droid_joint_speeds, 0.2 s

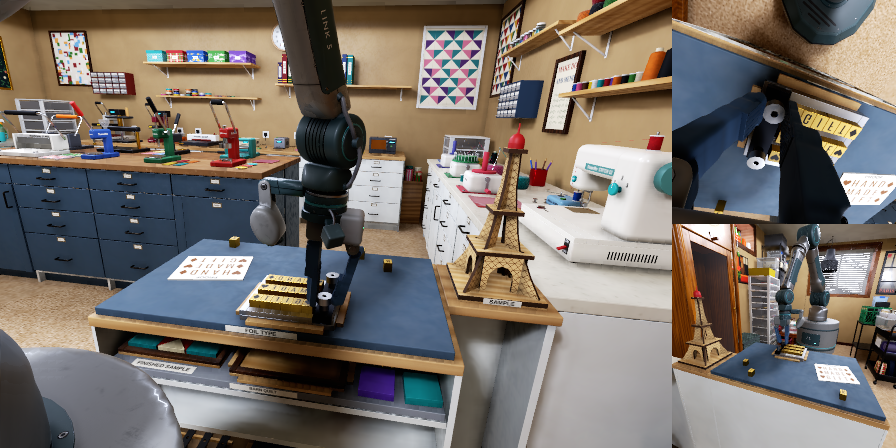R joints 9 32 124 8 26 -32, 464 -51 62, -1 6 -100, -29 96 6, 22. Torso joints 206. Base. Camera 11 -259 340, 89 35 -30, 38 -92 3

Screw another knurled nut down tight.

[0.02, 0.00, 0.01, 0.10, -0.10, 2.01, 1.00, 0.000, 0.000, 0.000, 0.00]
